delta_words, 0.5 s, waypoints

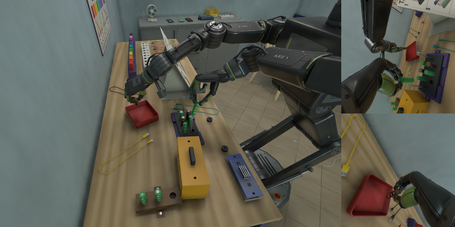R -154 452 602, -12 90 43, -96 0 -27, 9, tips 15 36 123, 24 62 125, 5 59 124, -10 43 56, -22 42 51. L 98 371 482, -33 90 -29, 87 17 -47, 9, tips 11 -33 123, 24 -58 125, 6 -56 124, -10 -43 56, -22 -42 51. Base. Camera 566, 0 67 74, 100 0 0

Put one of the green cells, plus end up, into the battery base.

R near 1 close 9t502516495i498488496m500494497r500500500l500500500 L right 3 down 33 away 9 tipaway 0 close 9t505483494i497514495m500507497r500500500l501500500 B500500500
